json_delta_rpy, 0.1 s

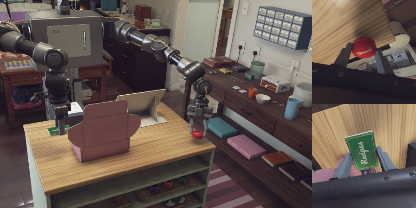R 590 -205 112, 0 0 -100, -100 1 0, 55. L 752 374 53, 28 -18 -94, 72 69 8, 53. Base. Camera 1722 -448 771, -77 47 -43, 49 87 7

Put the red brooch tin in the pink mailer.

{"right": {"grip": 0.41}, "left": {"position": {"x": 0.1, "y": 0.0, "z": 2.9}, "grip": 0.39}}
